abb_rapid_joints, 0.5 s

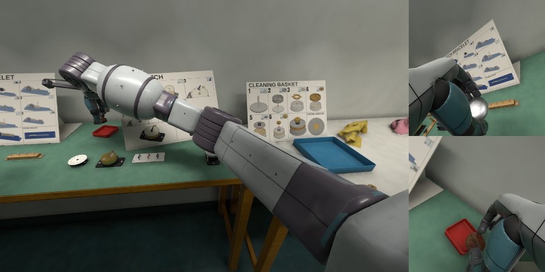R joints 116 17 -60 66 36 -88 60, 1020 -73 95, 7 5 -100, 93 -36 4, 20, tips 25 30 134, 25 85 136, 9 55 79. L joints 142 52 -104 101 45 -51 66, 929 239 143, 41 1 -91, -91 6 -41, 45, tips 21 -24 153, 29 -89 154, 7 -89 155. Torso joints 289. Camera 249 -53 401, 69 -50 -52, -59 -81 0
T_ROB_R: MoveAbsJ [115.6,17.0,-59.9,66.2,35.8,-87.5,60.0], vmax, fine, tool0;
T_ROB_R: g_MoveTo 19.6;
T_ROB_R: Set_thumb [24.5,30.0,133.8];
T_ROB_R: Set_index [25.3,84.5,135.6];
T_ROB_R: Set_middle [8.7,55.4,79.1];
T_ROB_L: MoveAbsJ [141.7,51.8,-103.7,100.8,45.2,-51.0,65.6], vmax, fine, tool0;
T_ROB_L: g_MoveTo 45.1;
T_ROB_L: Set_thumb [20.9,-23.8,153.0];
T_ROB_L: Set_index [29.4,-89.2,154.4];
T_ROB_L: Set_middle [6.8,-89.3,154.6];
Set_torso [288.5];

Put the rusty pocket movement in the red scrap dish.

T_ROB_R: MoveAbsJ [121.5,7.0,-58.9,38.5,40.3,-83.2,45.0], vmax, fine, tool0;
T_ROB_R: g_MoveTo 4.3;
T_ROB_R: Set_thumb [25.4,42.6,129.2];
T_ROB_R: Set_index [27.6,71.2,130.2];
T_ROB_R: Set_middle [8.8,55.5,79.1];
T_ROB_L: MoveAbsJ [141.7,51.8,-103.7,100.9,45.2,-51.0,65.6], vmax, fine, tool0;
T_ROB_L: g_MoveTo 30.4;
T_ROB_L: Set_thumb [22.7,-38.9,149.9];
T_ROB_L: Set_index [29.7,-79.7,152.6];
T_ROB_L: Set_middle [6.7,-84.1,153.2];
